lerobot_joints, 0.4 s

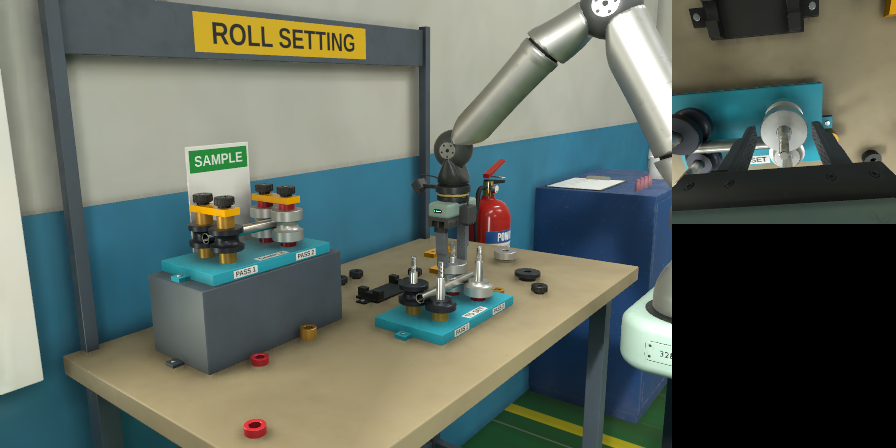R joints 92 21 11 116 -6 43 12, 97 -440 947, 0 0 -100, -100 -1 0, 66. Torso joints 519. Base. Camera 1135 193 1272, -72 -66 -20, -67 74 -3
{"j1.pos": 92.0, "j2.pos": 21.4, "j3.pos": 11.1, "j4.pos": 116.3, "j5.pos": -6.1, "j6.pos": 42.8, "j7.pos": 12.4, "grip.pos": 60, "t1.pos": 518.9, "forward.pos": 0.0, "left.pos": 0.0, "turn_left.pos": 0.0}

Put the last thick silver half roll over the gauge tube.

{"j1.pos": 96.1, "j2.pos": 15.2, "j3.pos": 9.6, "j4.pos": 111.4, "j5.pos": -3.2, "j6.pos": 53.6, "j7.pos": 4.7, "grip.pos": 59, "t1.pos": 518.8, "forward.pos": -0.1, "left.pos": 0.0, "turn_left.pos": 0.0}
